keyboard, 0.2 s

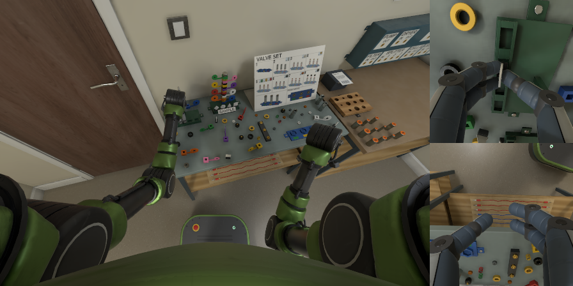R 391 636 284, 0 100 0, -93 0 -37, 20, tips 0 -19 145, 12 18 147, -12 18 147. L -182 722 568, 1 100 0, -26 0 97, 0, tips 0 7 144, 12 -8 146, -12 -8 146. Base. Head 0 60. Camera 1551, 0 87 50, 100 0 0

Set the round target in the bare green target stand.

L> f4
